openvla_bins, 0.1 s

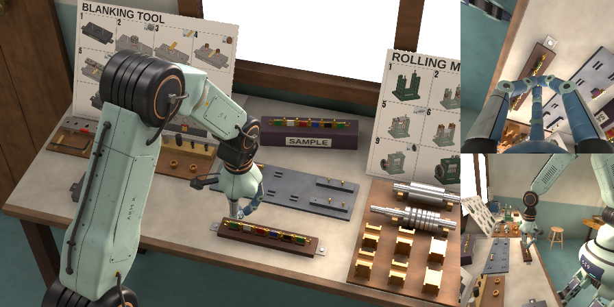R 24 124 1665, 5 68 73, 31 -70 64, 1, tips 0 -7 146, 7 4 146, -9 5 146. Camera 2171, -5 -68 -73

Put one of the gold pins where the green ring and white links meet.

128 129 128 128 128 128 0 128 128 128 128 128 128 128 128 128
